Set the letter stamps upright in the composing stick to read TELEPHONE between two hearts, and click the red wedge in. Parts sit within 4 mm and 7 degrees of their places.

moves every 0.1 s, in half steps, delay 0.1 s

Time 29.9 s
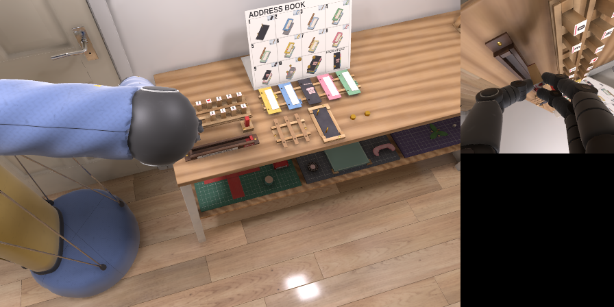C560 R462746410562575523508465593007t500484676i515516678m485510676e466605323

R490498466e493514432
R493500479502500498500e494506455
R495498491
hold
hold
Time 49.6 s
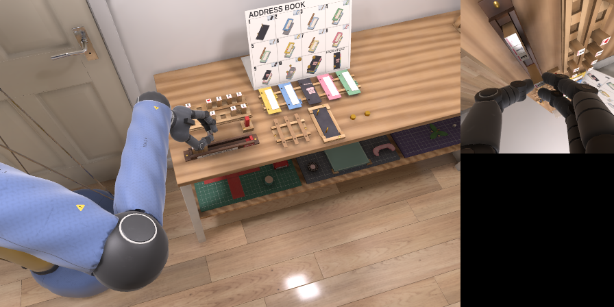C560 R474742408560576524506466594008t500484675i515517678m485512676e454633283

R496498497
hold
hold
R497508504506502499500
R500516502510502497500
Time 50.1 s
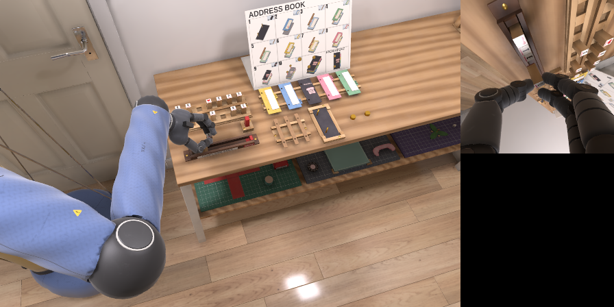C560 R474742406560576524506466594008t500484675i515517678m485512676e453633282

R500526500508502499500
R498528500e500500500
R496532501e503500506
R496530501
R494526501
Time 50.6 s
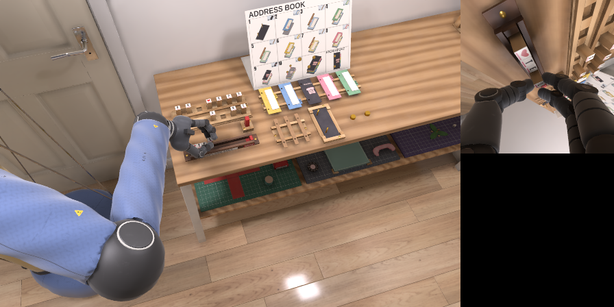C560 R474750406561575527507462592008t500484675i515517678m485512676e453633281

R492520499
R494512499
R496506499
R496502501
R496502501
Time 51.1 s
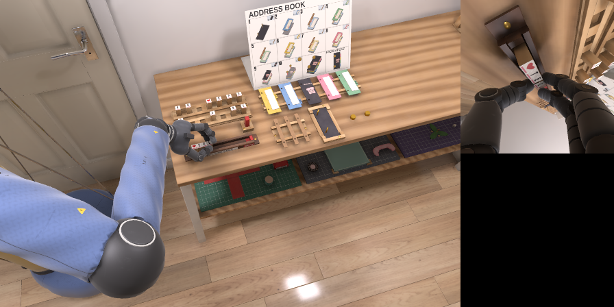C560 R473754406561575527507461592008t500484675i515517678m485512676e453635282

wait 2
R498496502t500504499i500493498
Rt500501500i500498499
R498494502t500499500i500501500m500501500
Rt500498500i500502500m500502500
R498490502t500497500i500503500m500504500
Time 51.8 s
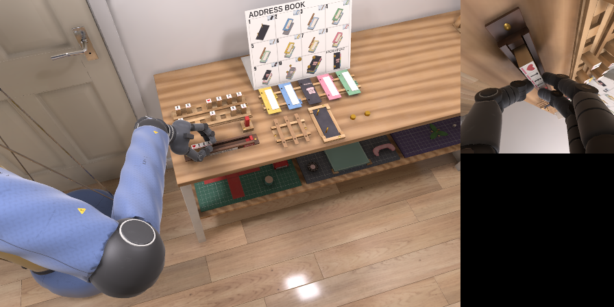C560 R473755406561575527507462592009t500483676i515518678m485512676e452636282

R498482502t500496500i500504500m500505500
R498464502t500493500i500506500m500509501e501486490
R501450510t500494501m500508502e503486494
R515456540498502500500i500503500m500507502e506504527
R530474573494502499500e511526566
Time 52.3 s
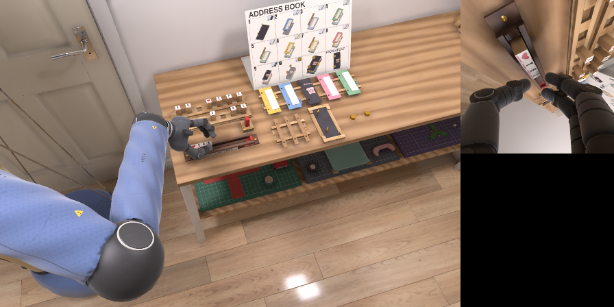C560 R473748407561575527507461592023t500476676i515524678m485520677e453633281

R540488592492502499500e514534591
R541492597494504499500e511532596
R540494594494504499500m500501500e509526598
R538496592494504499500e506522602
R538496592494504499500
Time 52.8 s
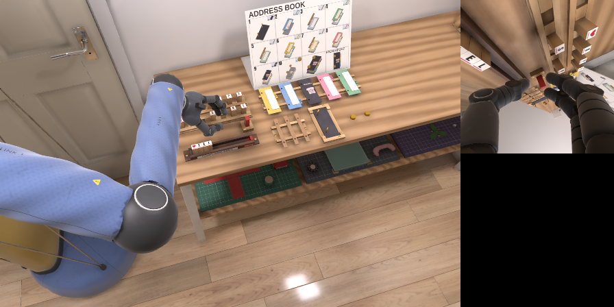C560 R484745428561576522509466594027t500475676i515524678m485524678e456641303

R538498592494504497500
R540502594494502497500e498512607
R538504592494502499500e496506604
R534506579494502499500e493502592
R526510564e492502576
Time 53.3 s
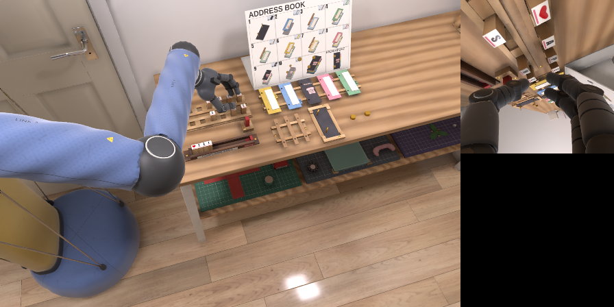C560 R494746449562576517511470595027t500475676i515525678m485524678e456645330

R514512542498502498500e493504550
R507512523e496504530
R503506508
hold
hold
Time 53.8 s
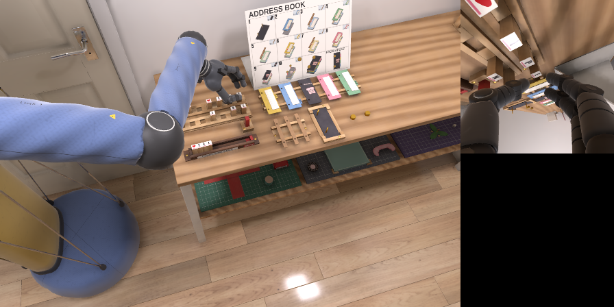C560 R500749462563577514512473595027t500475676i515525678m485524678e454646342

hold
R498514502t500505500i500495500m500495500
R498528502
R498526500i500495500
R498514500t500505500i500495500m500495500
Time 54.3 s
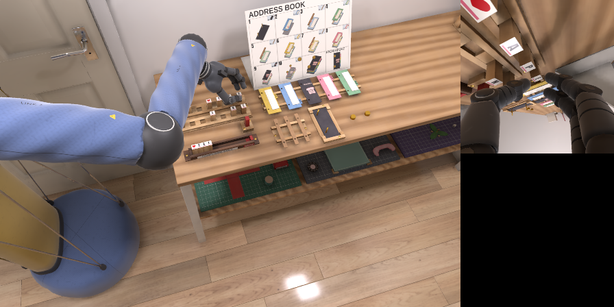C560 R500752462563576514512473595021t500478676i515522678m485521678e454647343

Rt500505500i500495500m500495500
Rt500501500i500499500m500499500
Rt500503499i500497499m500498499
Rt500506497i500494497m500496498
R498490502t500508497i500493497m500494498
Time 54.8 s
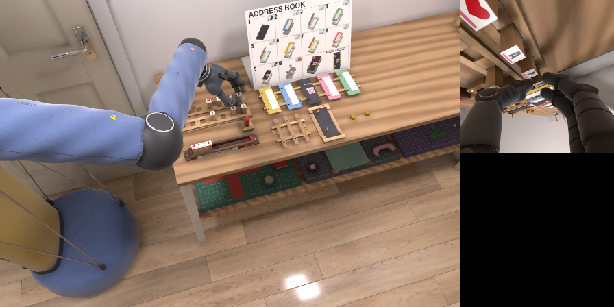C560 R500754462563576514512473595013t500482677i515518678m485517678e454648343

R498480502
R498462500i500493498e504488501
R497448495i500492498e507484493
R487438474500500502500m500499500e510484469
R477442450i500491497e512488443
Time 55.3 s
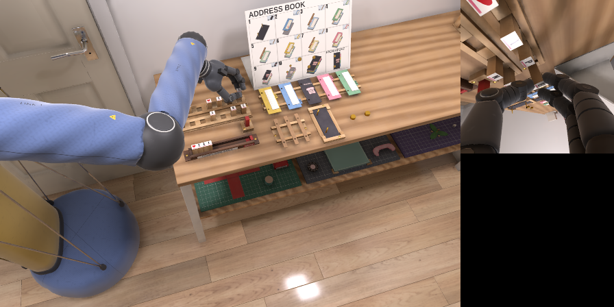C560 R500748461563576514512473595007t500485675i515518678m485511676e455645341

R472456427502500500500m500499500e509492422
R465474415502498500500e506494410
R462492408e503498404
R464500408502498502500e497498405
R464504408e495494402
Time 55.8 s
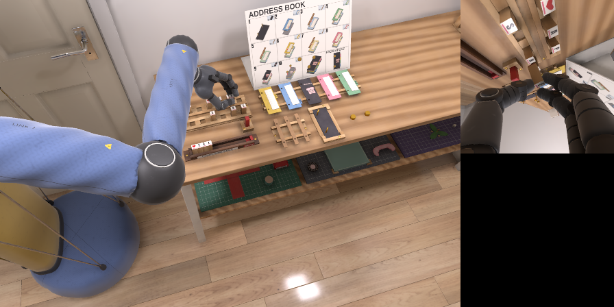C560 R492738443562577516511471595007t500485675i515517678m485510676e457643320

R462506408502498500500e492492400
R462508410502498500500e489488402
R462510410502498502500e487486403
R468508421e487484415
R472508438e489488432
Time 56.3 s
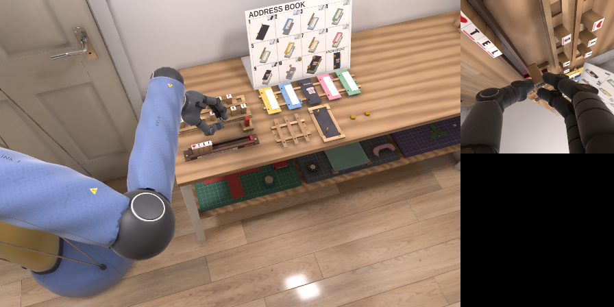C560 R482740418561577519510469595007t500485675i515517678m485510676e454641295

R482504457
R487504474
R493500489502500500500
hold
hold
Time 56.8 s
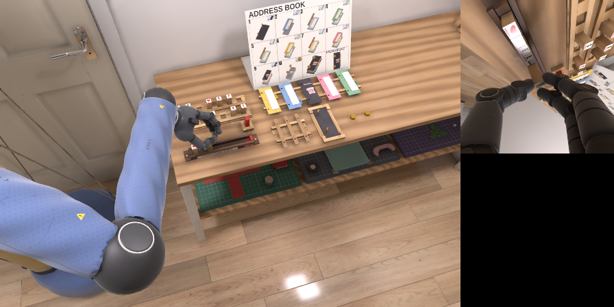C560 R478742408561577519510469594007t500485675i515517678m485510676e451639284

hold
R498508500504500501500
R498516500508500499500i500490497
R498524498
R496528499
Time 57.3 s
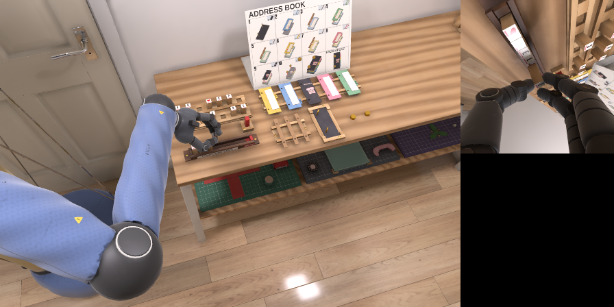C560 R478744407560577521510466594007t500485675i515517678m485510676e451639281

R496534501e502500502
R496534501
R494526501
R492518499
R494510499
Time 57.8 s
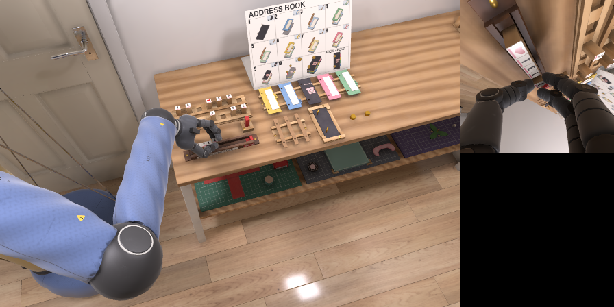C560 R478753407561576523510465593007t500485675i515517678m485510676e451641282

R496506499
R496504501
hold
R498500502
hold
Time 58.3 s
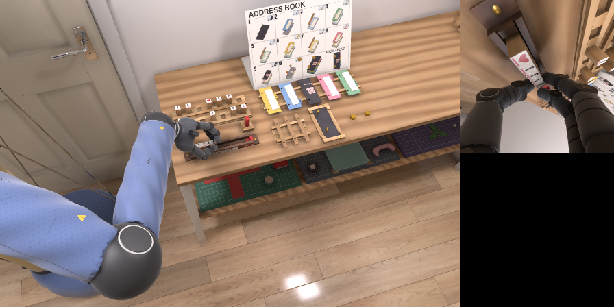C560 R477755407561576523510464593007t500485675i515517678m485510676e450641282

hold
hold
R498498502t500503499i500495498
R498496502t500499500i500499500
R498494502t500498500i500502500m500502500
R498494502t500497500i500503500m500503500
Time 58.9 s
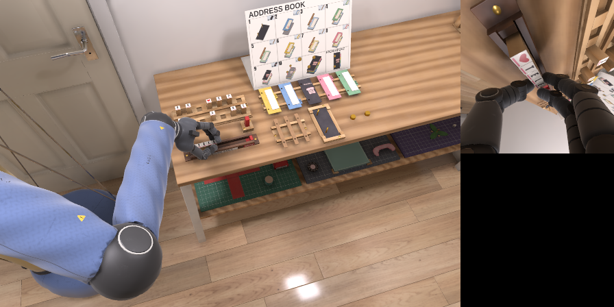C560 R477755407561576523510464593008t500484676i515518679m485510676e450641282

R498488502t500497500i500504500m500505500
R498480502t500492500i500507500m500510501
R499464506t500491501i500507500m500512502e503490496
R502450518m500510502e505490507
R509450552498498500500m500507501e511502538
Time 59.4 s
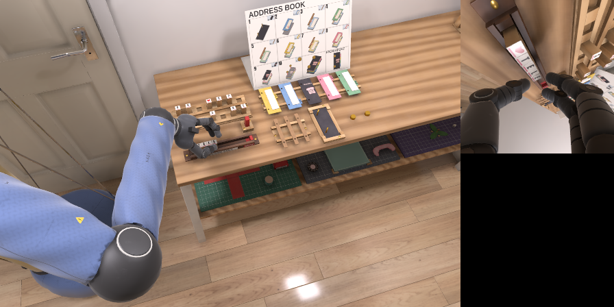C560 R477749408561576523509464593026t500475676i515525679m485521677e450640282

R517460583496498499500e515518571
R521474600496498499500t500499500e515520593
R522482606496498499500i500500499e515518599
R522490606e512514601
R522496604498498498500e508512600
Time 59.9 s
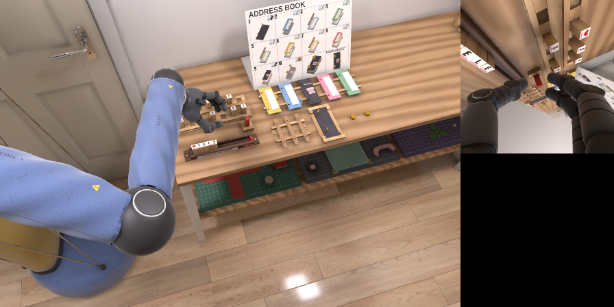C560 R483742430560577523507467594032t500472677i515527678m485526678e454643300

R522502602496498497500e507510600
R521510598e503508599
R516518587498498500500
R513522568
R507522539
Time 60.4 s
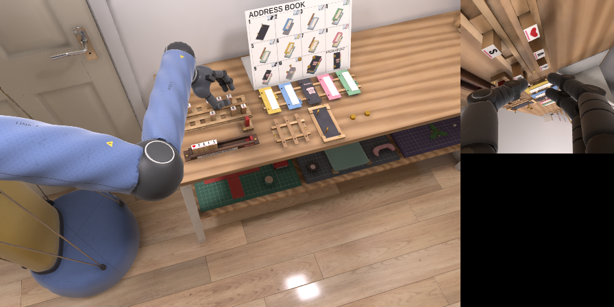C560 R489745453560577522506469595032t500472677i515527678m485526678e455647326

R502518518500498498500
R499510506
hold
R498498502500500500500
hold
hold
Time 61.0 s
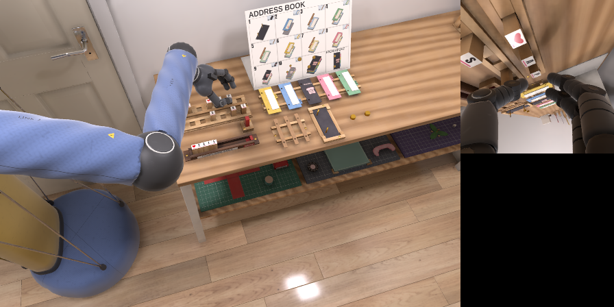C560 R490749459561577522505469595032t500472677i515527678m485526678e455648332

R496516499t500504500i500497500m500496500
R498530500500502500500t500511500i500489500m500489500e497504510
R498528502t500511500
R499512504t500502500i500499500m500499500
Rt500505498i500496499m500496499
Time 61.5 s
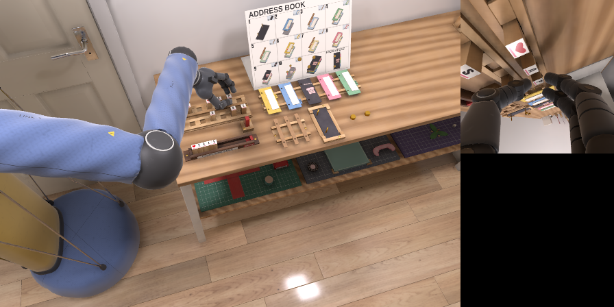C560 R490754459561577521506469595016t500480677i515519678m485519678e454649333

Rt500501500i500499500m500499500
Rt500506498i500495499m500495499
Rt500507498i500494499m500495499
R498490500t500508497i500493498m500494498
R498480500
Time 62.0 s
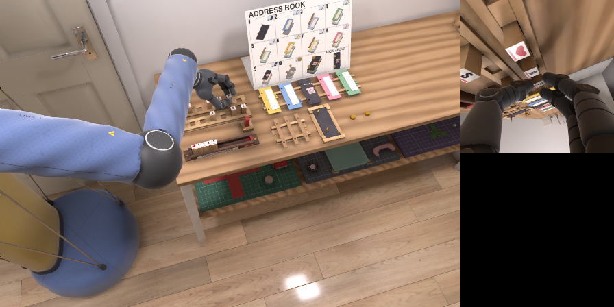C560 R490755459561577521506469595010t500484676i515518678m485515677e454649333

R496462497i500492497
R495448491
R493442465e510482459
R489446434500500500500e511478431
R488458412e508480410
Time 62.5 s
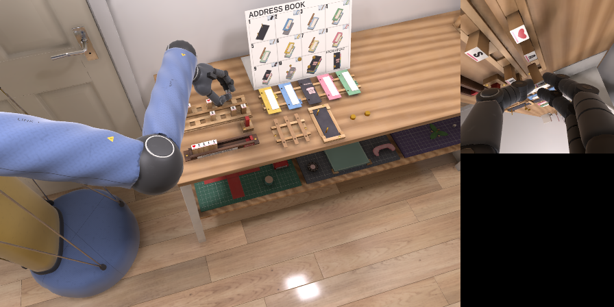C560 R490746457560577522506469595007t500485675i515518678m485511676e455647328

R485476403502500500500e503482402
R483488401e498482399
R483496403e494484398
R483502403e492480398
R483506405502500500500e488476399
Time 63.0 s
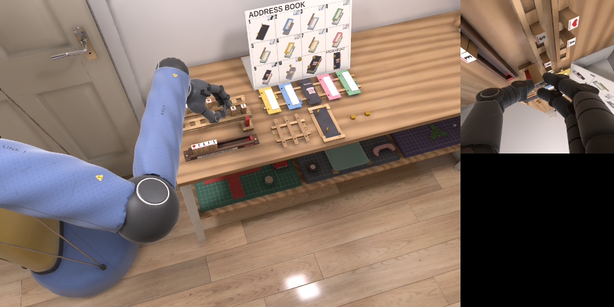C560 R486739431560576523505467594006t500485675i515518678m485510676e455642302

R485508415e486478409
R489508432e486484427
R492508456e490488452
R494508473
R495504489
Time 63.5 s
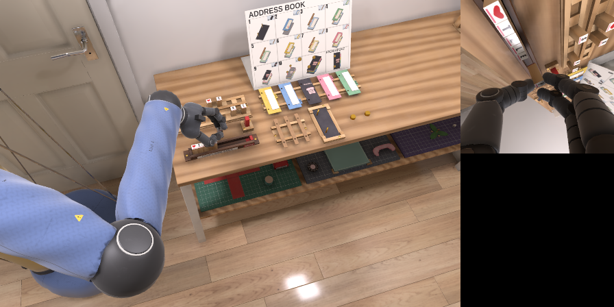C560 R483741410560576524505466594006t500485675i515518678m485510676e452638282

hold
hold
R498506500506502501500
R500516498510504501500
R499526496508502501500
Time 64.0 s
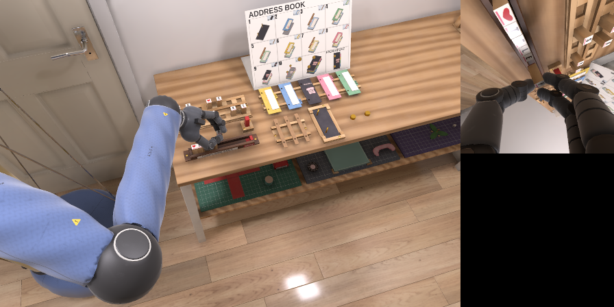C560 R482743409560576524506465594006t500485675i515518678m485510676e451638280

R496530497
R496532499
R496532501e499506506
R494526501e501502506
R494518501
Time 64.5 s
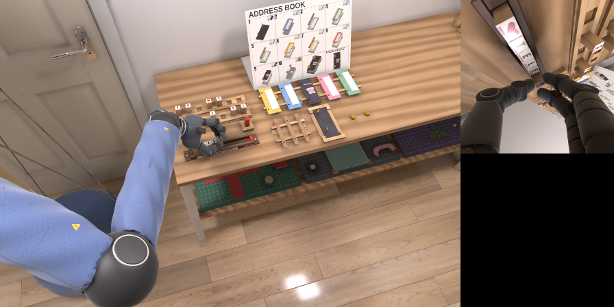C560 R482751408560576526507462592006t500485675i515518678m485510676e450640279

R494514499
R496506499t500505499i500491497
R496502501
hold
R498500502
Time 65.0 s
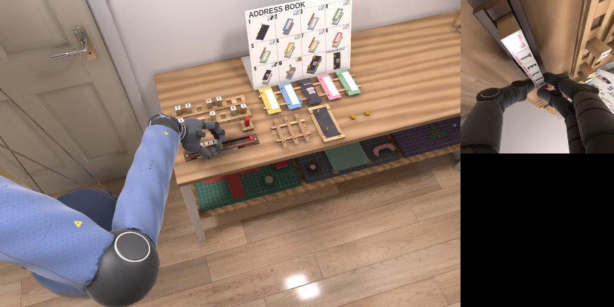C560 R482755408560576527507462592006t500485676i515518678m485510676e449641280

hold
hold
R498498502t500504499i500492498
R498496502t500501499i500497499
Rt500499500i500501500m500501500
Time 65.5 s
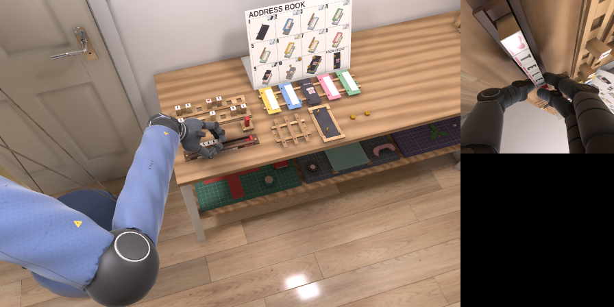C560 R482755408560576527507462592006t500486676i515518678m485510676e449641280

R498494502t500498500i500502500m500502500
R498488502t500497500i500503500m500504500
R498480502t500496500i500504499m500505500
R495466503t500491500i500507499m500510501
R490454511498500500500i500504500m500509502e504492501
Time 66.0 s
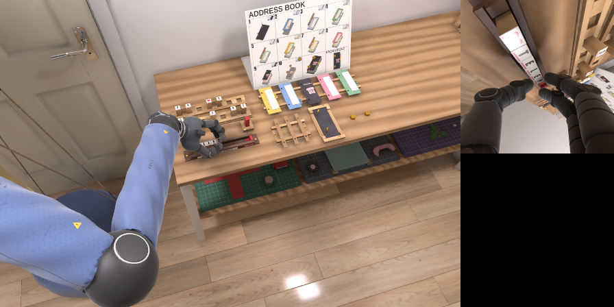C560 R481753408560576527507462592013t500482676i515521678m485514676e449641279

R471456536496502499500i500501500m500508502e508510531
R453466564494504499500e507538566
R441482579492504499500i500499500m500503501
R440492583492504499500
R437500580492504499500
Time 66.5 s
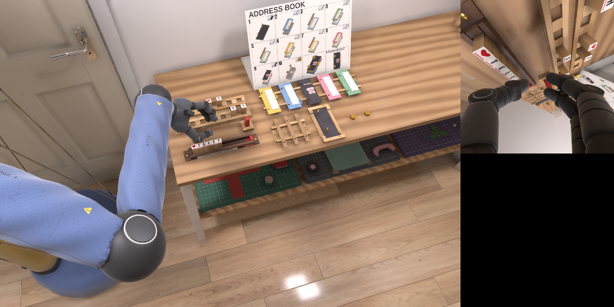C560 R474744419561576524508465593027t500474676i515525678m485523678e450647290

R437504578492506497500e463604606
R437508578492506497500e448610614
R439512578492504497500
R451512564494504499500
R463510545496504497500e431586565
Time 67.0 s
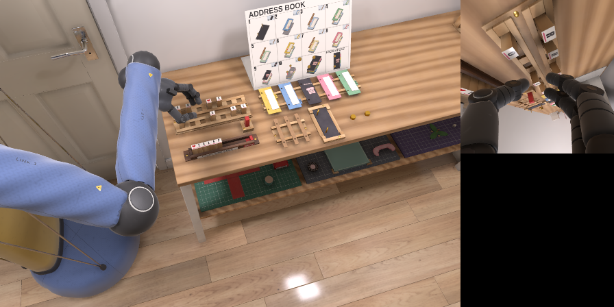C560 R457746441562577517511470595027t500474676i515525678m485524678e439674317

R471508532496502497500e420588540
R476510527496502497500e430572525
R479510519e458538514
R486504512e493504507
Re510490501
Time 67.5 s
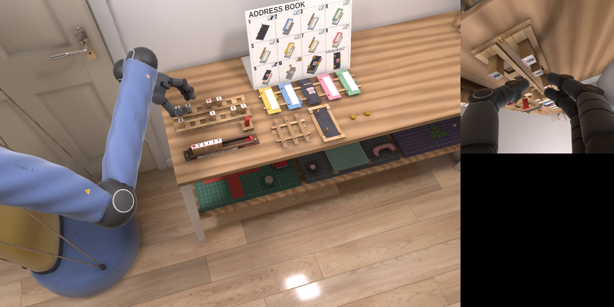C560 R452749448562577514512473595027t500474676i515525678m485524678e420695328

hold
hold
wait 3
R496496501
hold
hold
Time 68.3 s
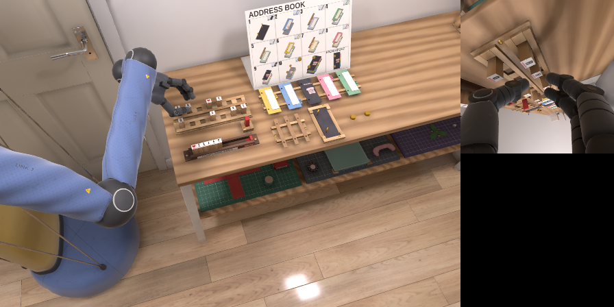C560 R451749448563576514512472595027t500474676i515525678m485524678e420695328

R495512503t500501500i500498500m500497500
R495526503t500509500i500490500m500495500e552448491
R500522502i500495500m500495500e538458485
R496512499t500504500i500495500m500495500
R496502499t500503500i500496500m500495500
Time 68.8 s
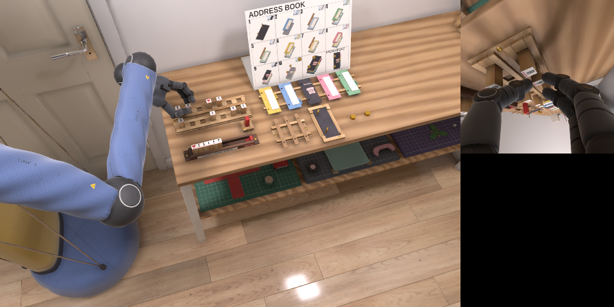C560 R452754449563576513513473595015t500482676i515519678m485520678e426689327

Rt500501500i500498500m500499500
Rt500505499i500496499m500497499
Rt500508497i500494497m500496498
R495488503
R495478503t500508497i500492497m500495498e467532491
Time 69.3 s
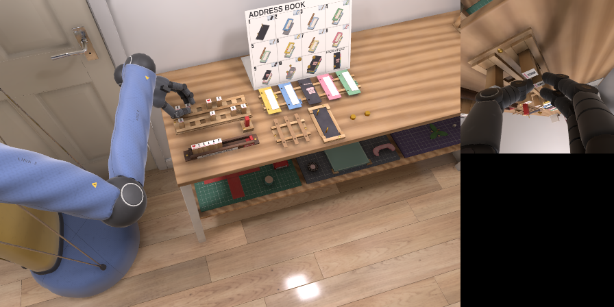C560 R451754448563576514512473595010t500484676i515517678m485516677e428687326

R496462501t500506498i500491497e435562485
R503450494e424568478
R526452469m500499500e470524454
R552466443502500498500e536464428
R568476429504498499500
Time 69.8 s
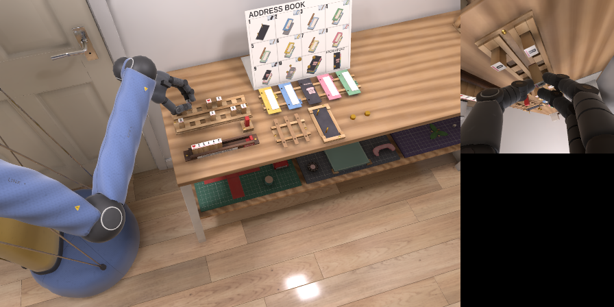C560 R455745444562577514512473595007t500485675i515518678m485511676e412701321

R573482425
R571486427502498502500
R567488426502496502500
R564488428504496503500e560396399
R565490426e544408403
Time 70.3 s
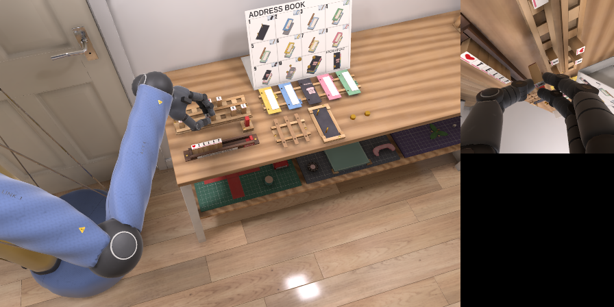C560 R472742427562577517511471595007t500485676i515518678m485511676e431680297

R557494437504498503500e523430418
R548498448e513446433
R531502466
R519502480500498500500
R505502491
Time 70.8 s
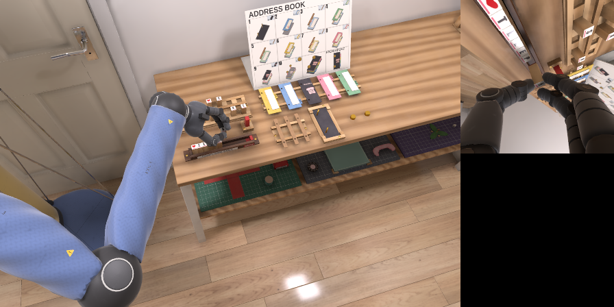C560 R486741411560577519510469594007t500485676i515518678m485511676e437663279

hold
hold
hold
R498506502502502500500
R498514502504502499500
R498524500
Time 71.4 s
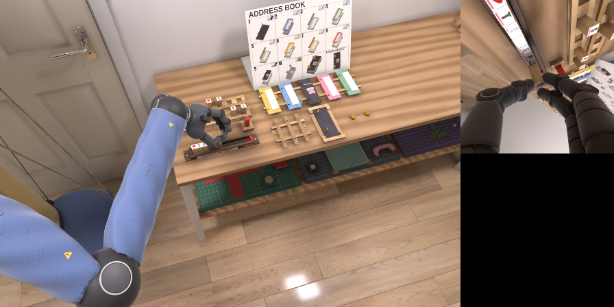C560 R487743410560577520510468594007t500485676i515518678m485511676e437662277

R498530500
R496532501
R494532501
R494526499e504494499
R494520499
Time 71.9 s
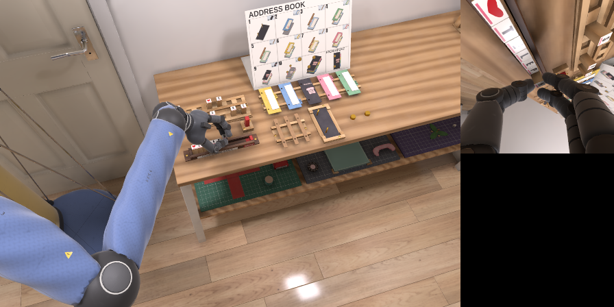C560 R486751410561577520510467594007t500485676i515518678m485511676e437663276

R496510501
R496506501
hold
R496500501
hold
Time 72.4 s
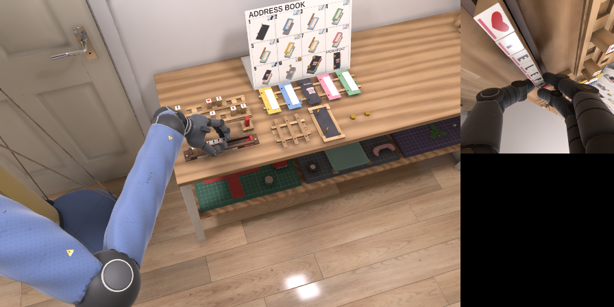C560 R486755409561577520510467594007t500485676i515518678m485511676e437662277

R498498502
hold
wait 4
R500498502
hold
hold
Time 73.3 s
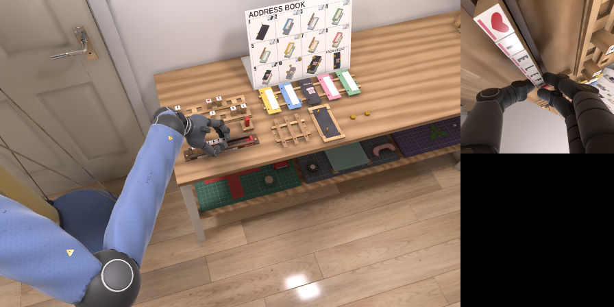C560 R486755410561577520510467594007t500485675i515518678m485511676e437662277

hold
Rt500502499i500495498
R498496500t500499500i500499500
Rt500498500i500502500m500502500
R498494502t500497500i500503500m500503500
R497488504t500497500i500504500m500505500
